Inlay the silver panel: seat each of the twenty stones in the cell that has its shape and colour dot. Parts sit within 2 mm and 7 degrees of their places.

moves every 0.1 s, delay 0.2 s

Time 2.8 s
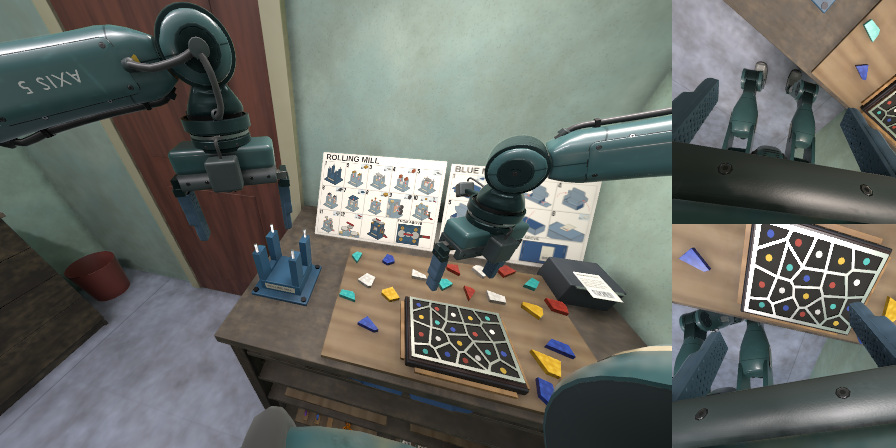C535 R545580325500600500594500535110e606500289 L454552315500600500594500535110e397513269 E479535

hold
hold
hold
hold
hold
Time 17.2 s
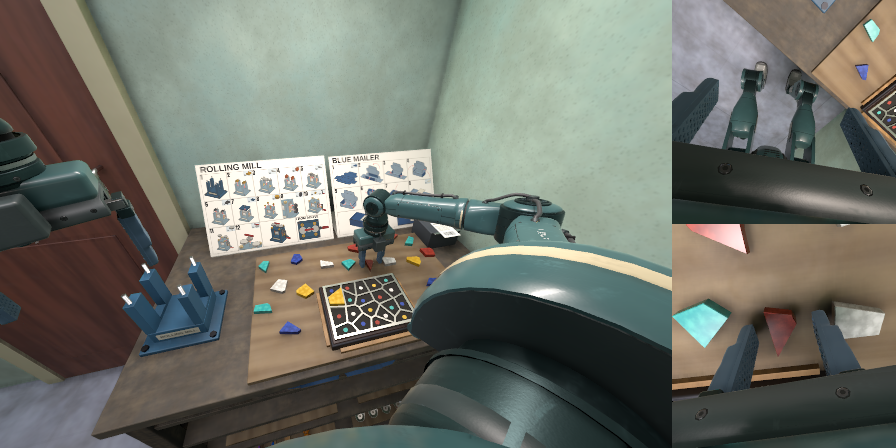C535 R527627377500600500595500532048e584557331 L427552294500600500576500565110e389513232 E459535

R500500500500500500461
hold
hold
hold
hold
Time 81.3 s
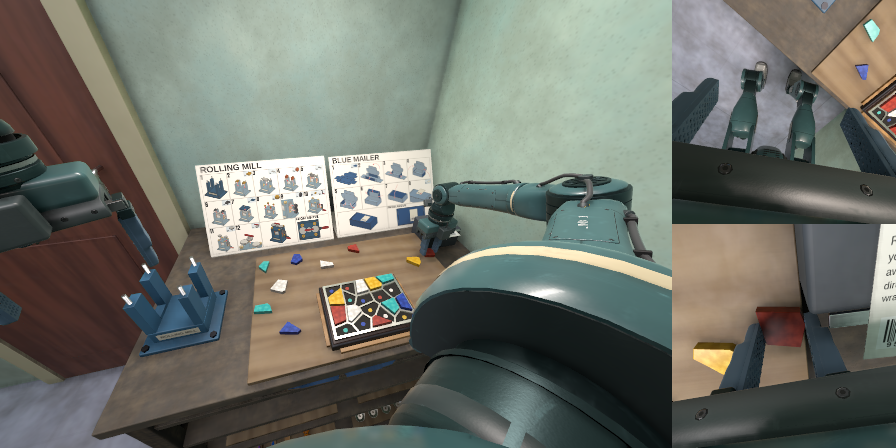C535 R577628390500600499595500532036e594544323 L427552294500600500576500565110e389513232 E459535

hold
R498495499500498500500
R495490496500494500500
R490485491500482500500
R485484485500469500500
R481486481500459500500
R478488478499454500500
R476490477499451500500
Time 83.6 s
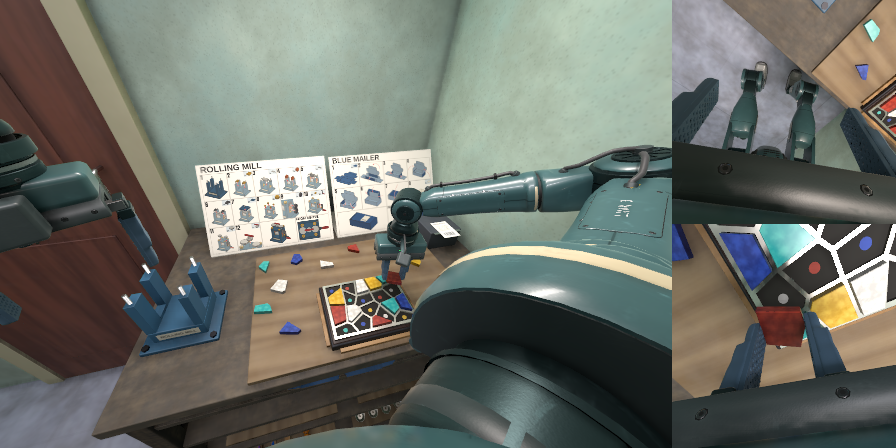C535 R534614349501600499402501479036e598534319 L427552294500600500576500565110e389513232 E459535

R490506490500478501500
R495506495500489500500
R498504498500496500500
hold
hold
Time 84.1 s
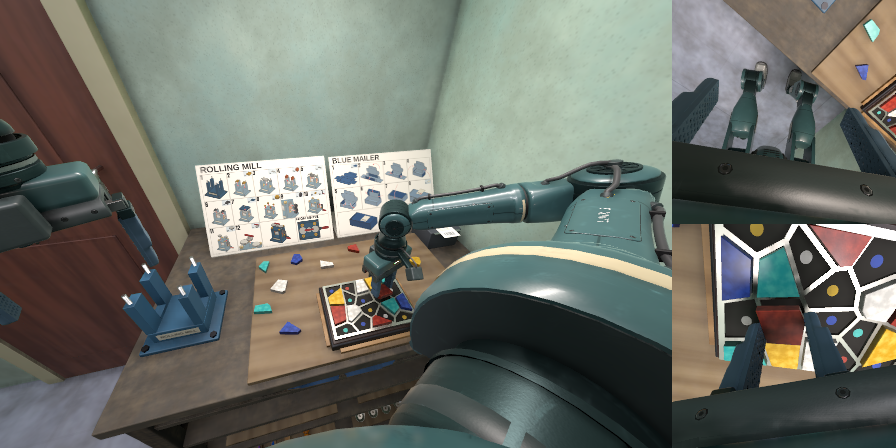C535 R528617343500600500421500439036e596538321 L427552294500600500576500565110e389513232 E459535

R501502499
R501505499
R501506499
R500507500
R500511501
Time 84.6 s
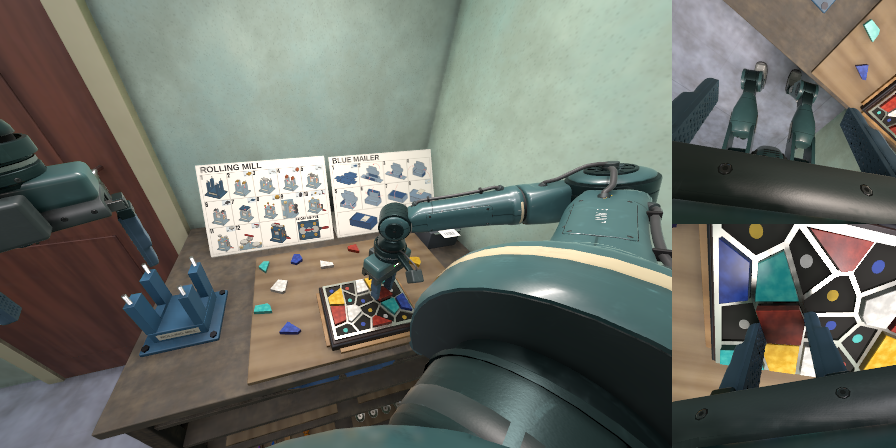C535 R528618342500600500421500439036e596538321 L427552294500600500576500565110e389513232 E459535

R500515500
R500509499
R501504499
R501503498
hold
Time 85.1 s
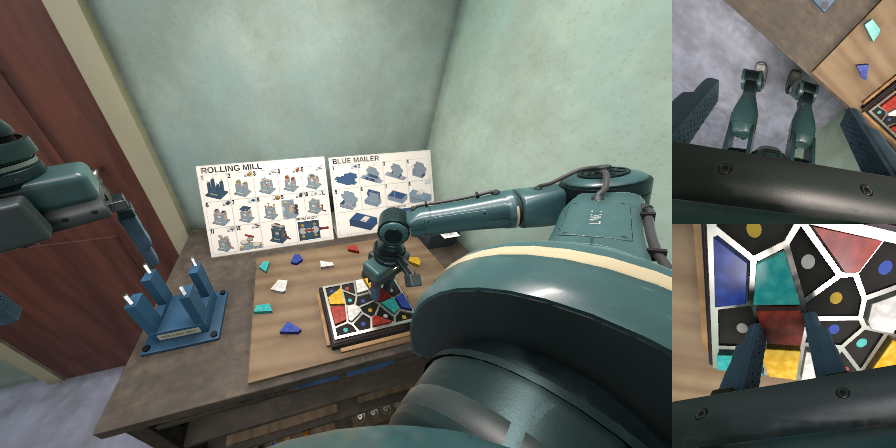C535 R528620343500600501421500439036e596539322 L427552294500600500576500565110e389513232 E459535

hold
R500508499
R501513499
R501517499
hold
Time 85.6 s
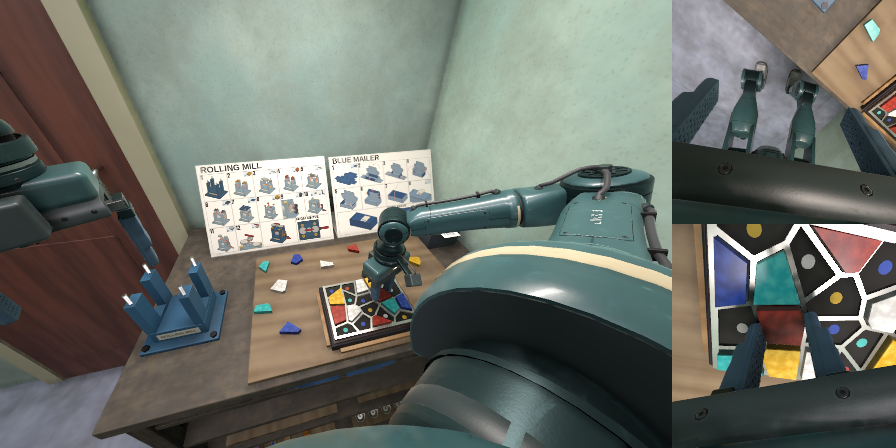C535 R528620343500600501421500439036e596540323 L427552295500600500576500565110e389513233 E459535

R501509499
R501501498
R501499498
hold
hold
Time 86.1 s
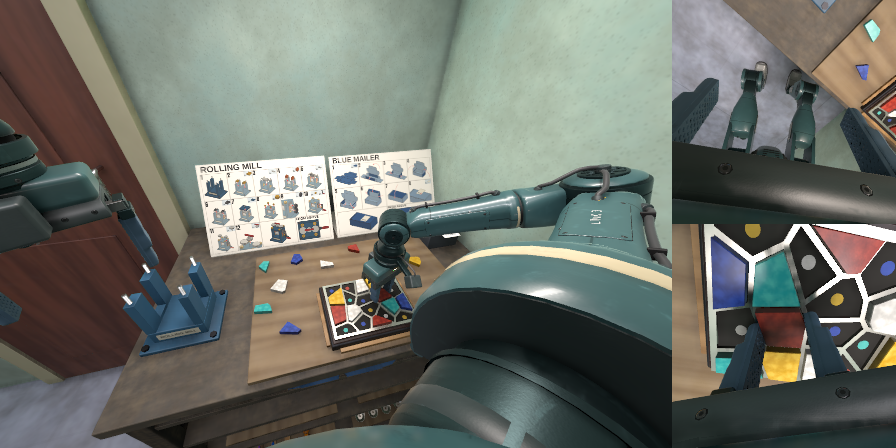C535 R528621342499600501421500439036e596539322 L427552294500600500576500565110e389513232 E459535

hold
R500500500500500500500
hold
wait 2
R500500500500500500510
R500500500500500500508
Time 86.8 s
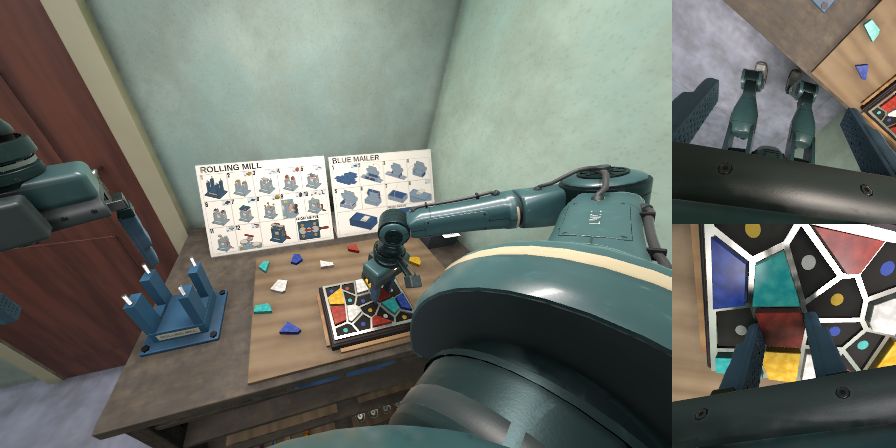C535 R528621343499600500421500439036e596539322 L427552294500600500576500565110e389513232 E459535

hold
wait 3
R500496499
R501492499499500499500
R501492500
R500495501
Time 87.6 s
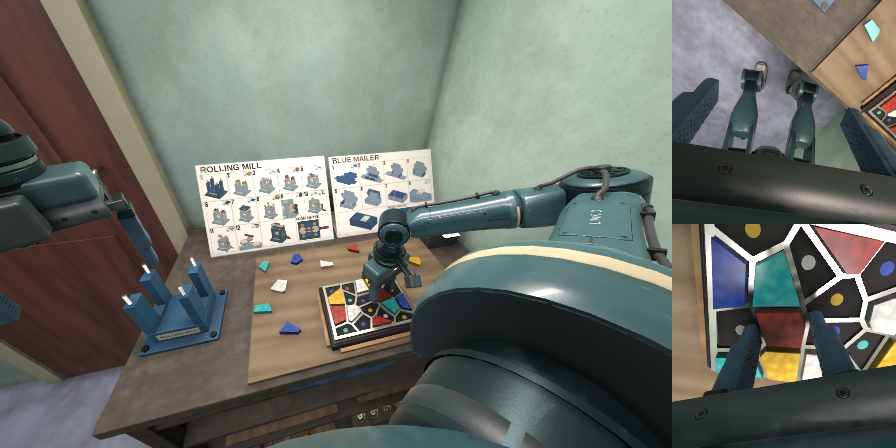C535 R528620342500600500421500439044e596539322 L427552294500600500576500565110e389513232 E459535

hold
hold
hold
R500501500500500500470
hold
R500502500
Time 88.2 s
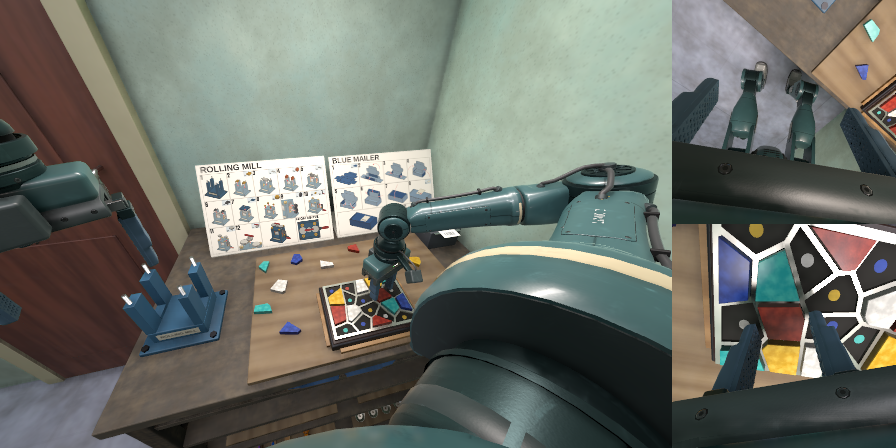C535 R528618343500600500421500439041e596539322 L427552294500600500576500565110e389513232 E459535

R500504500
R500510500
R500513500
R500507500
R500502500
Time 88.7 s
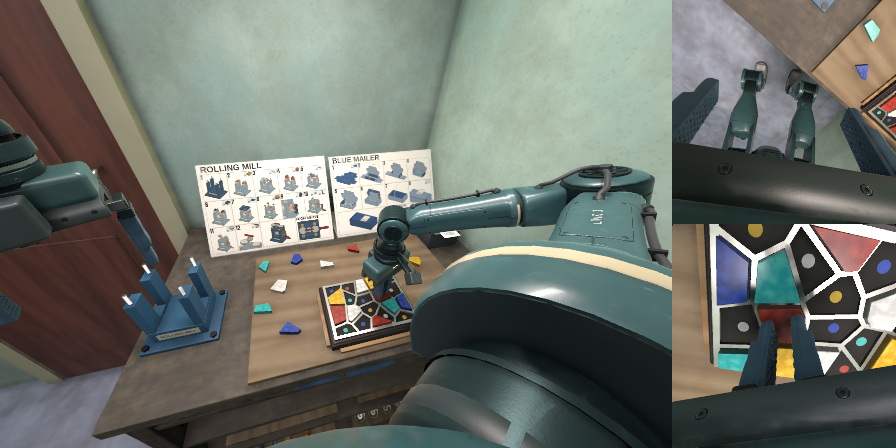C535 R528620343500600500421500439014e596540323 L427552294500600500576500565110e389513233 E459535

R500501499
hold
hold
R504492497500501500528
R511483494500504500500
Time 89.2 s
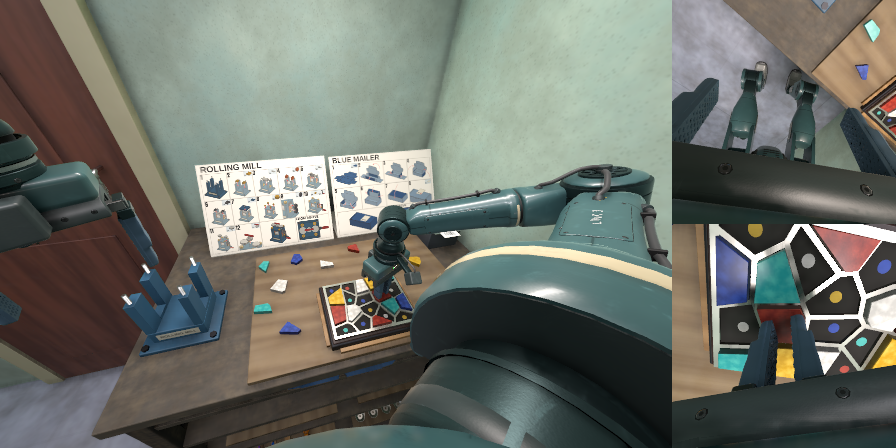C535 R528620343500600500421500439014e596539322 L427552294500600500576500565110e389513232 E459535

R525478488500512500500
R538481481500520500500
R549489475500526500500
R553499473500529501500e507447453
R547509477500527500500
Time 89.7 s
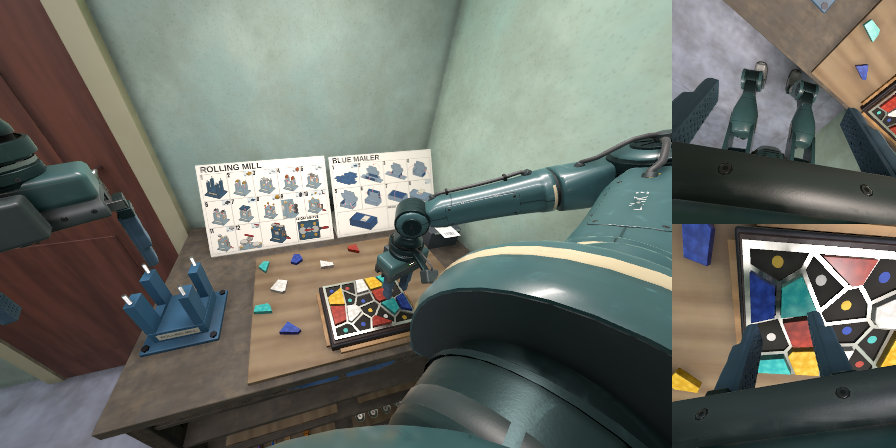C535 R543612335501600500408500462042e601516309 L427552294500600500576500565110e389513232 E459535

R536516482500523500500
R520517490499514500500
R509514495499507500500
R502508499
R500503500500500499500
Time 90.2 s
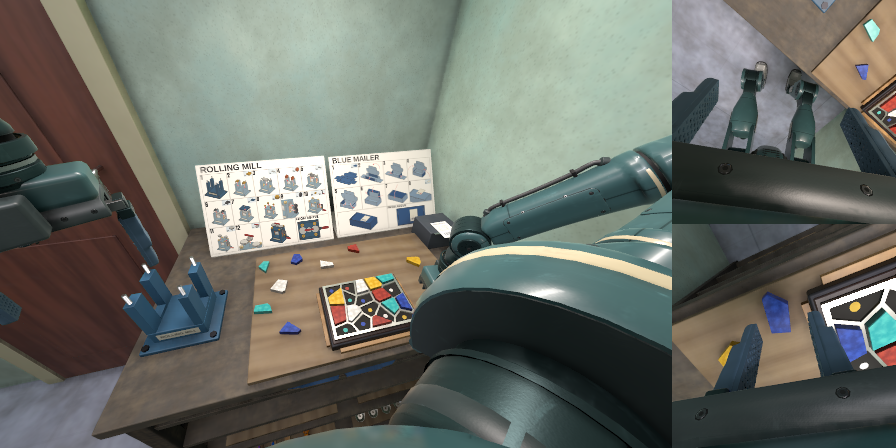C535 R558617327499600499400499494042e601507299 L427552294500600500576500565110e389513232 E459535

R500500500
hold
R501501500
R501506501
R502512502
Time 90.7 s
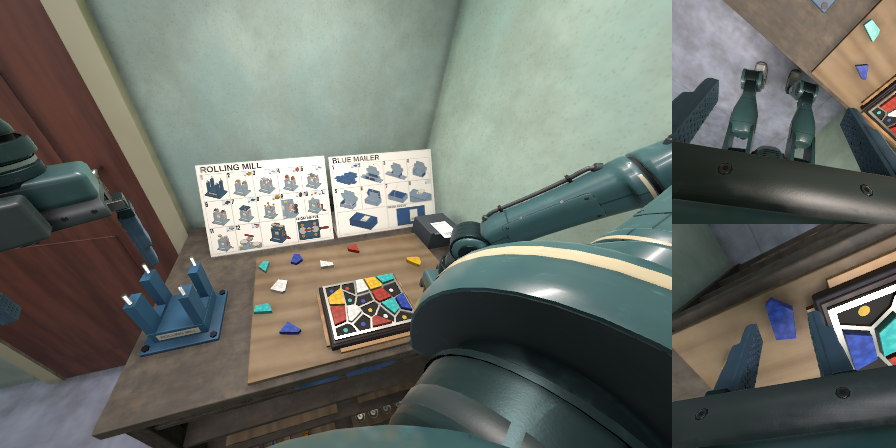C535 R559619327500600499400500495042e601508300 L427552294500600500576500565110e389513232 E459535

R502515502
R501515501
R500513500
R500509500
R500505500
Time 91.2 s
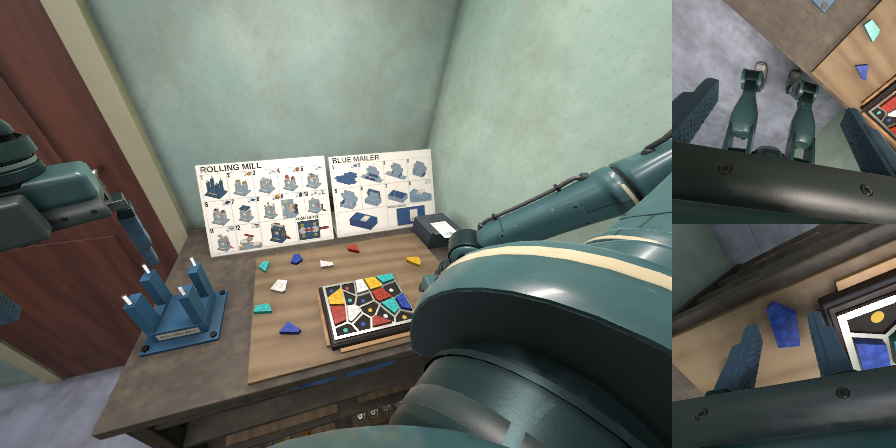C535 R560625327500600499400500495042e601512305 L427552294500600500576500565110e389513232 E459535

hold
hold
hold
R500500500500500500460
R500500500500500500460
R500500500500500500461
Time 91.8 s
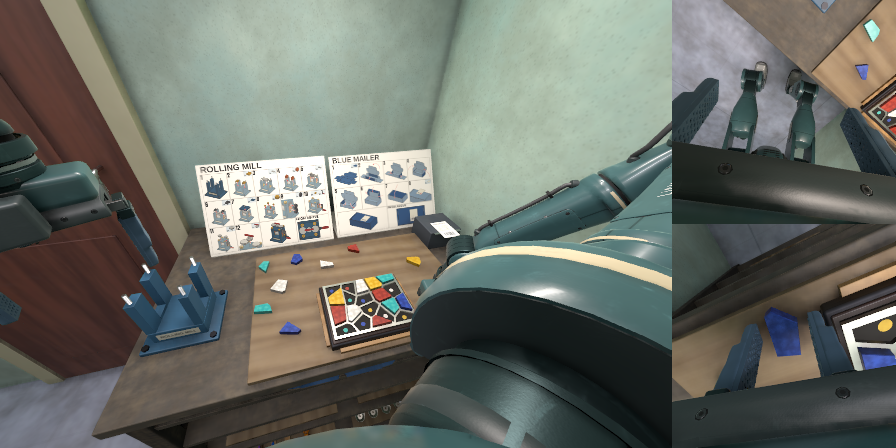C535 R560627327500600499400500495039e601513305 L427552294500600500576500565110e389513232 E459535

hold
hold
hold
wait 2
R499490500500501500500
R497479501500504500500
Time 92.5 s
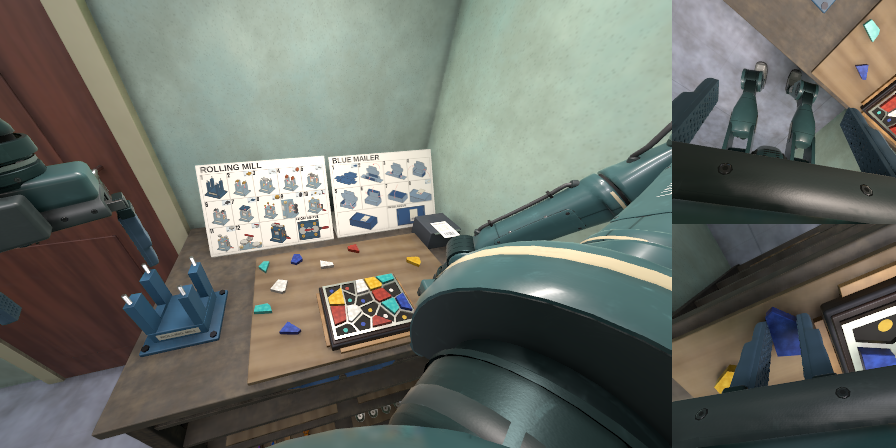C535 R560627327500600499400500495024e601513305 L427552294500600500576500565110e389513232 E459535

R491467503500513500500
R483460505500522500500
R470461508500529500500e503501494
R457469511500533500500
R448482514500535501500
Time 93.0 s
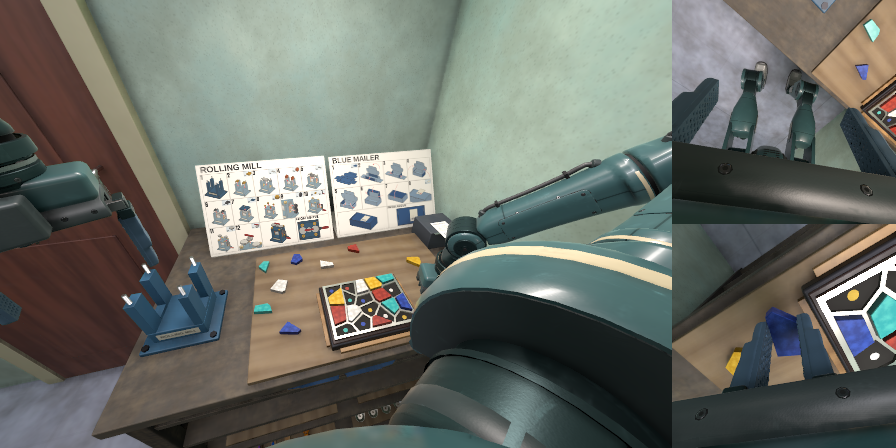C535 R553611329500600500403501523024e602508299 L427552294500600500576500565110e389513232 E459535

R444494515500536501500
R443505515500536500500
R446514514500535500500
R456520512500531500500
R467522509500525500500
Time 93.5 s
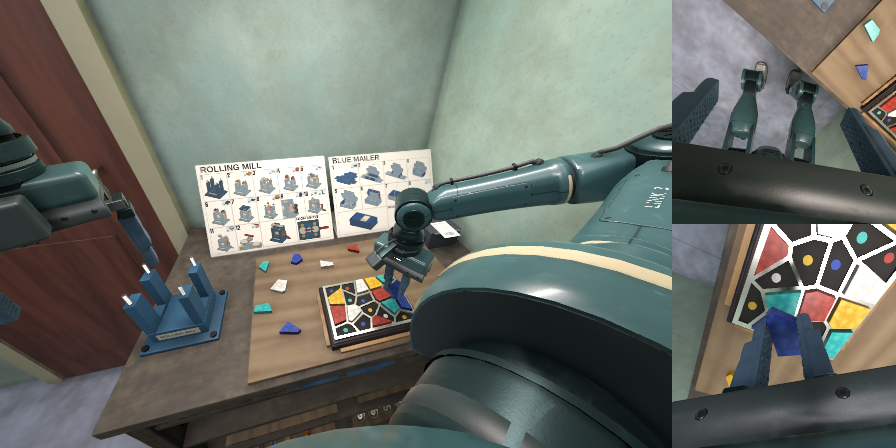C535 R525608337501600500435501576024e596537321 L427552294500600500576500565110e389513232 E459535

R481519505501516500500
R492514502501508500500
R498508500
hold
hold
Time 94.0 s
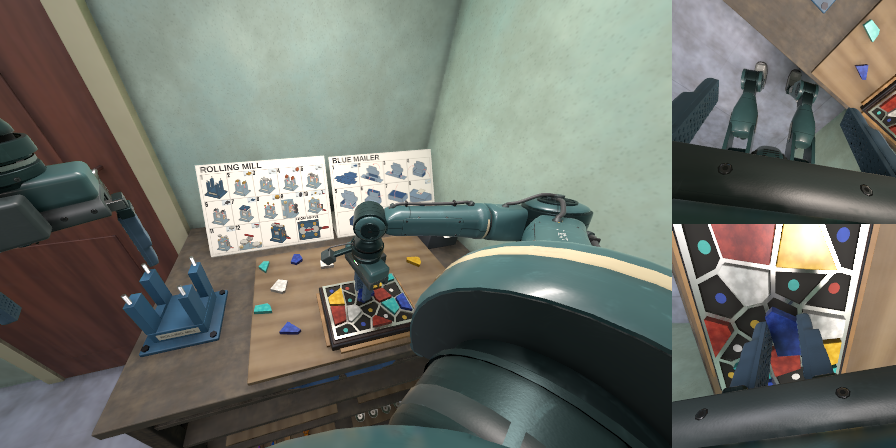C535 R515617340501600500457500590024e589555327 L427552294500600500576500565110e389513232 E459535

hold
R501503500
R500507500
R500508500500501500500
R500505500
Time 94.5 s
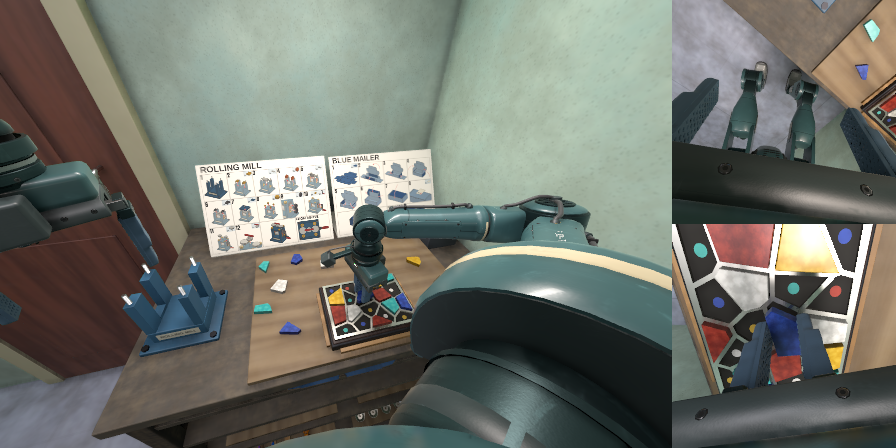C535 R516618340501600500457500590024e589555327 L427552294500600500576500565110e389513232 E459535

hold
hold
hold
R500500500500500500510
R500500500500500500507
hold
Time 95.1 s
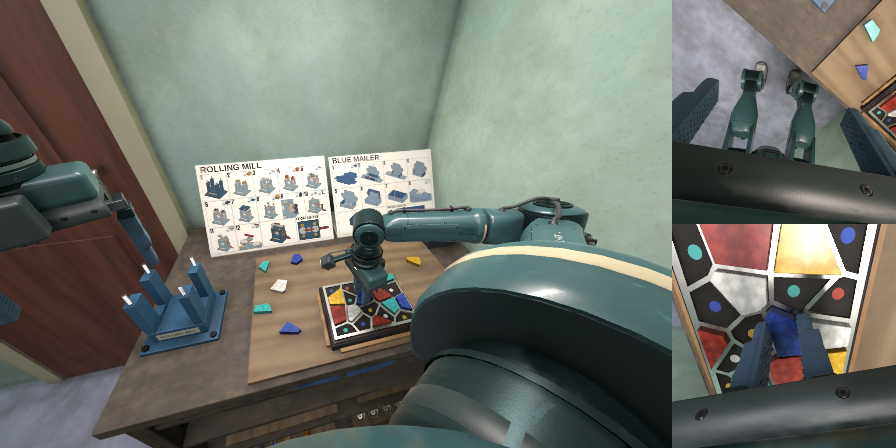C535 R516619340501600500458500591027e589556327 L427552294500600500576500565110e389513232 E459535

hold
R500499500
R500497500
R500496500
hold
R500499500
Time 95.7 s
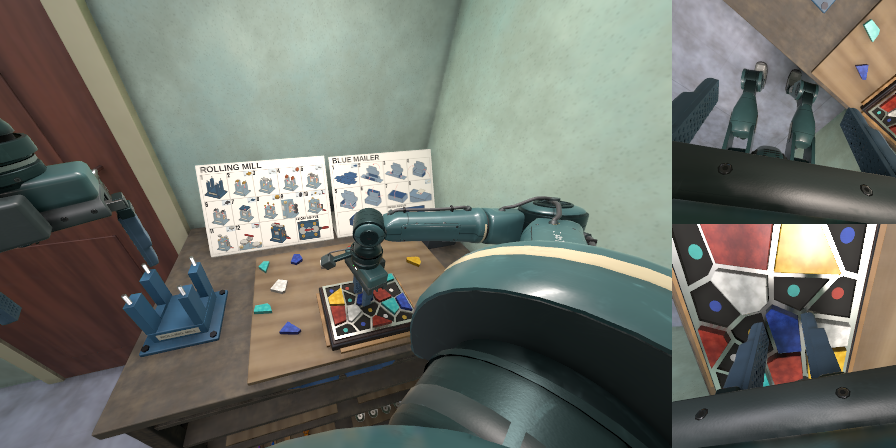C535 R516618340501600500458500591031e589555327 L427552294500600500576500565110e389513232 E459535

hold
hold
R501500500500500500476
R502501501
R503502501
R503504501
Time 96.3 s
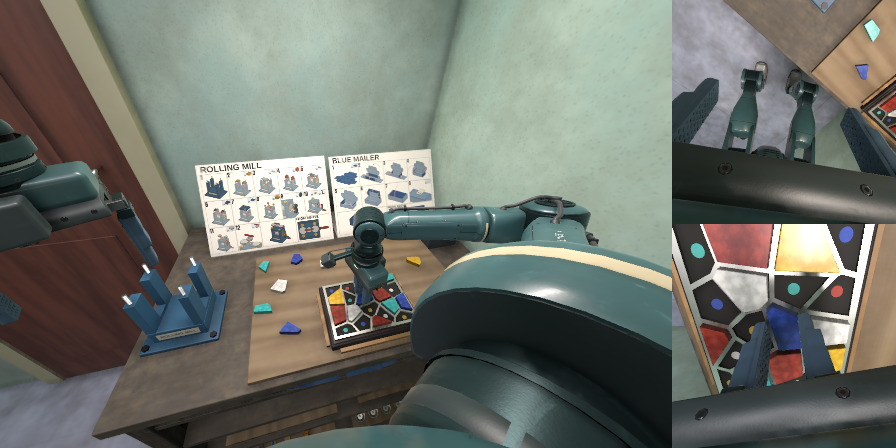C535 R516618340501600500458500591012e589555327 L427552294500600500576500565110e389513232 E459535

R502510501
R500514500
R500507500
R500502500
R500501500
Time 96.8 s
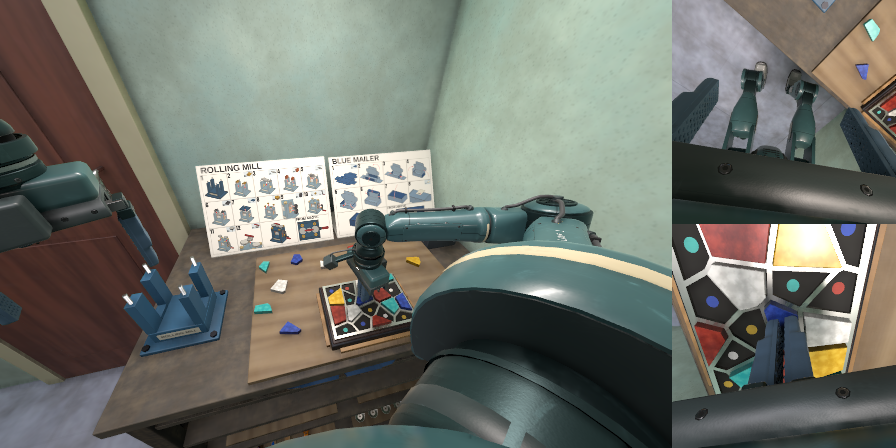C535 R517620341500600500458500591004e590554327 L427552294500600500576500565110e389513232 E459535

hold
hold
R494492502500499500540
R486485506500497500500
R470483514500490500500
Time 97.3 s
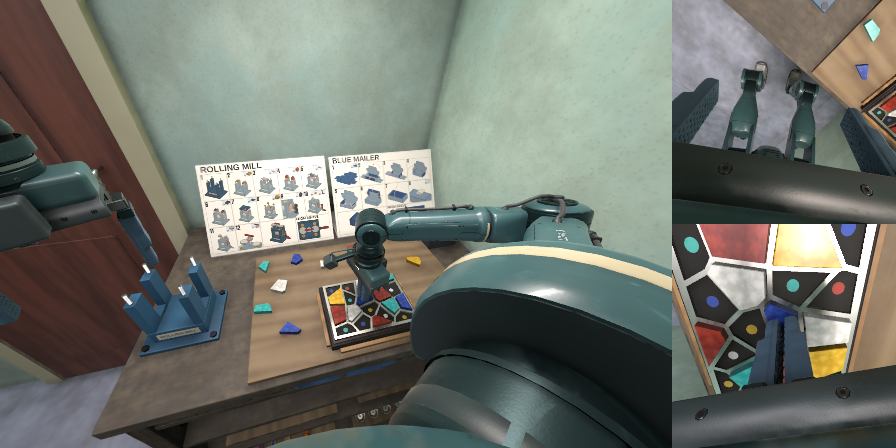C535 R515618341500600500457500590015e589555327 L427552294500600500576500565110e389513232 E459535

R456486520500482500500e456537520
R445492525500476500500
R441497528500474500500
R438502528500472500500
R438505529501472500500
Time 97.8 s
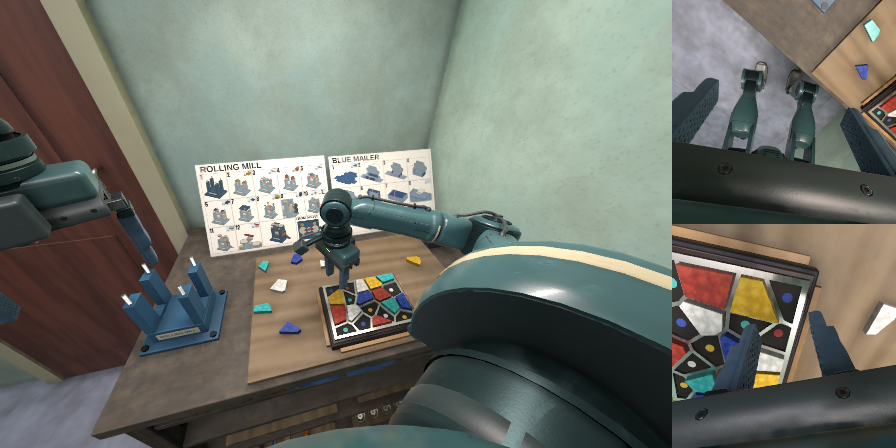C535 R490613353501600499427501569044e566571336 L427552294500600500576500565110e389513232 E459535

R439508529501472501500
R439510529501472501500
R440513529501472501500
R441515528501473501500
R449516525501476501500
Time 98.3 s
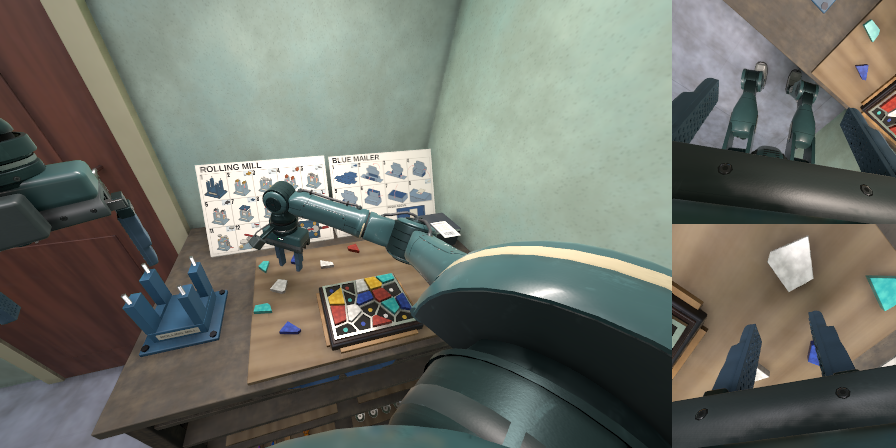C535 R461617366501600499404501529044e531572341 L427552294500600500576500565110e389513232 E459535

R459516520501480501500
R475515513501488501500
R487512508501494501500
R496508504
hold
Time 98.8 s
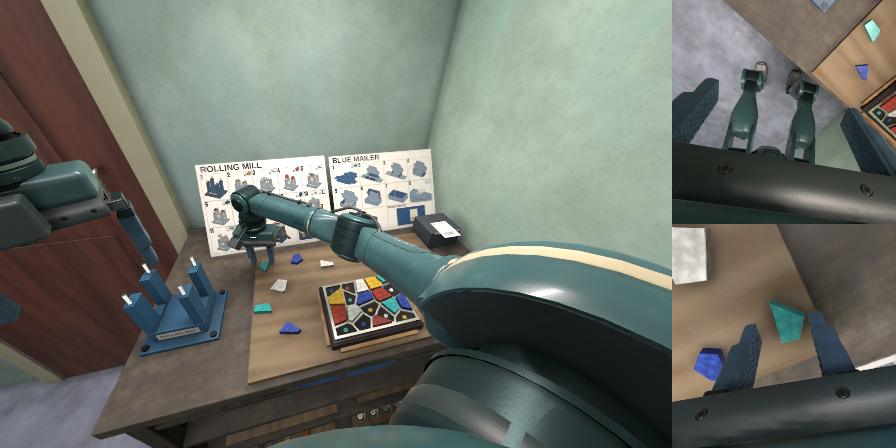C535 R443624375500600500400500499044e507567336 L427552294500600500576500565110e389513232 E459535

hold
hold
R500504501
R499508501500501500500
hold
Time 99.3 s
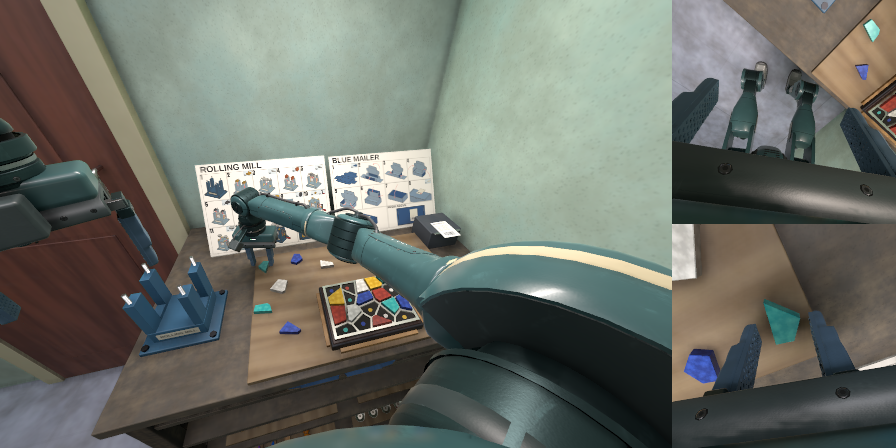C535 R443625375500600500400500499044e507567336 L427552294500600500576500565110e389513232 E459535

hold
R500500500
hold
R500500500500500500460
R500500500500500500460
R500500500500500500460
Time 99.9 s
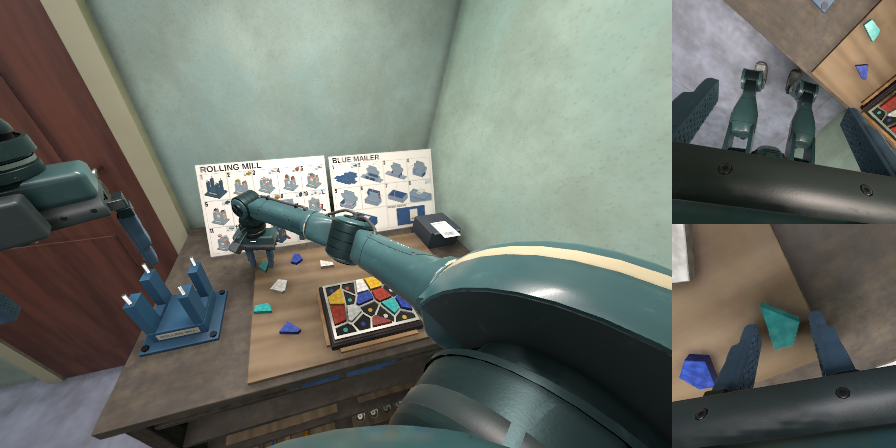C535 R442626375500600500400500500037e506568335 L427552294500600500576500565110e389513232 E459535

R500500500500500500467
hold
hold
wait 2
R504495498500502500500
R509490496500506500500
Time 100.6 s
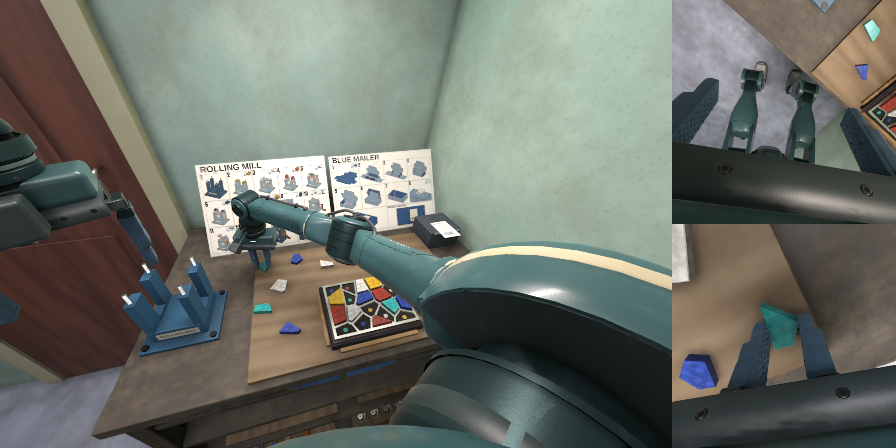C535 R442626375500600500400500500027e506568335 L427552294500600500576500565110e389513232 E459535

R518487492500517500500
R525487487500529500500
R531487484499540500500
R534487483499545500500e540510506
R536489482499548499500
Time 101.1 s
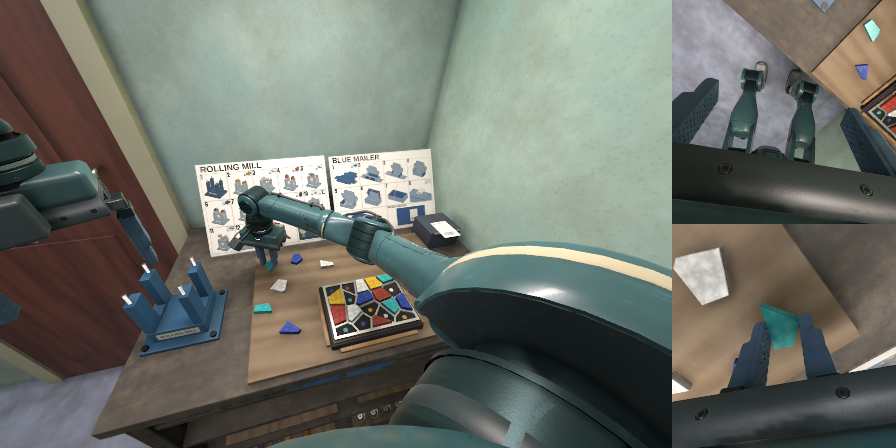C535 R452620370500600501407499537027e521572339 L427552294500600500576500565110e389513232 E459535

R537490481499548499500
R537491481499548500500
R537492482499548500500e539502499
R536493482499548500500e541491502
R536494481499549499500e541490500
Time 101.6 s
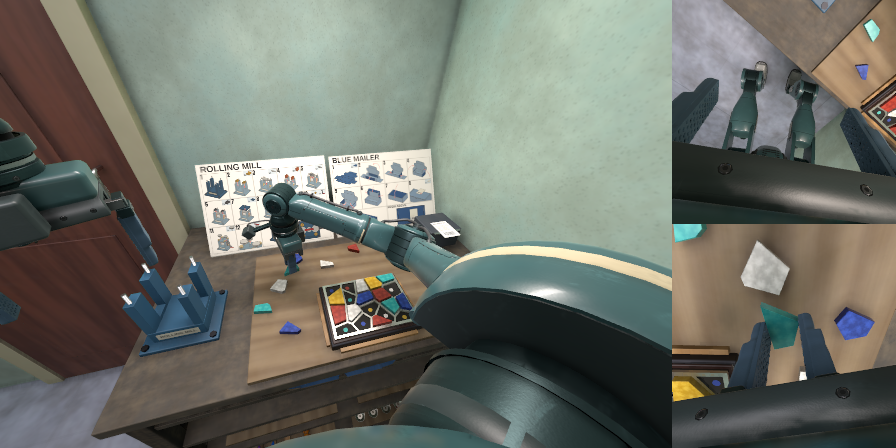C535 R471615361500600501468499595027e542576339 L427552294500600500576500565110e389513232 E459535

R537495481499549500500e540496495
R537495481499548500500
R537496481499548500500
R537498481499548500500
R537500482499548500500
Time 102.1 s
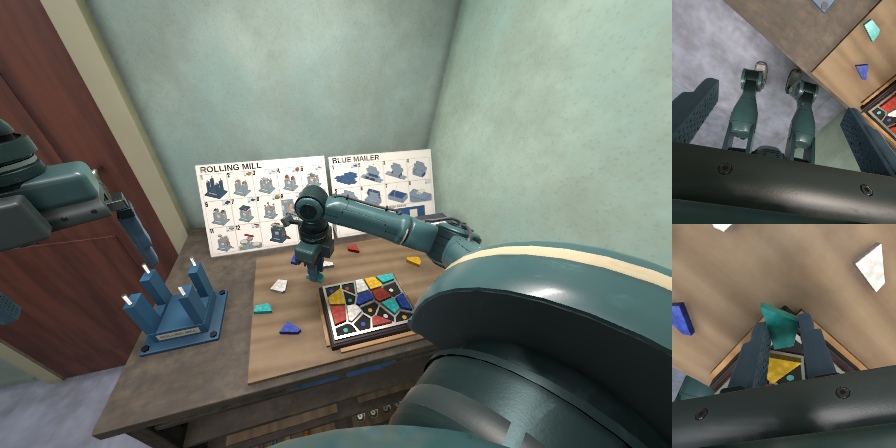C535 R490612351500600500551500586027e562574336 L427552294500600500576500565110e389513232 E459535

R536502482499547499500
R530505485500541500500
R524508488500534500500
R515509493499522500500
R506508497499510500500
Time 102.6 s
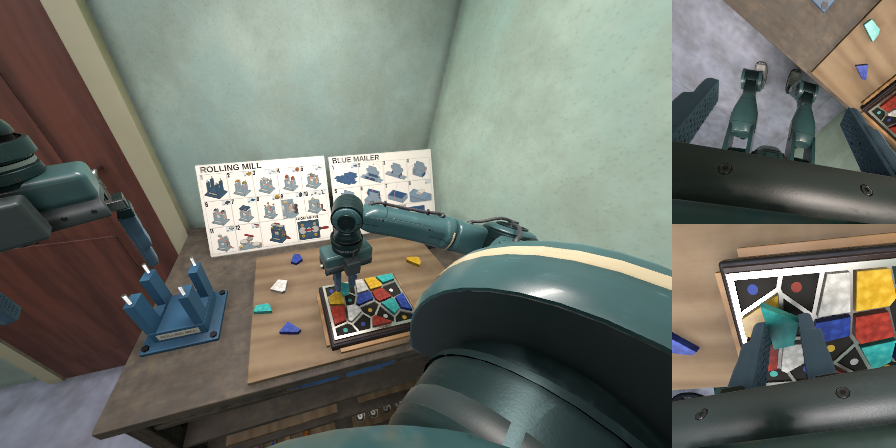C535 R508615342500600500598500522027e581567330 L427552294500600500576500565110e389513232 E459535

R501505499500503500500
R500502500
hold
hold
R500504500
R500508500
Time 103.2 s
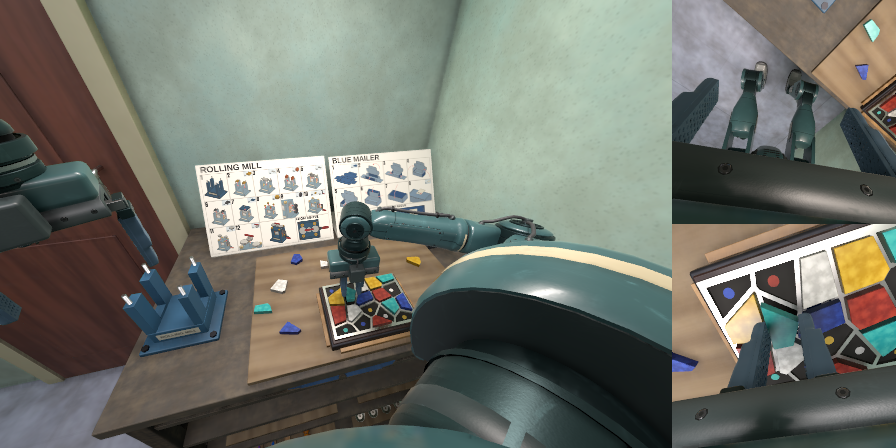C535 R509616341500600500599500517027e583567328 L427552294500600500576500565110e389513232 E459535

R500509500
R500506500
hold
hold
hold
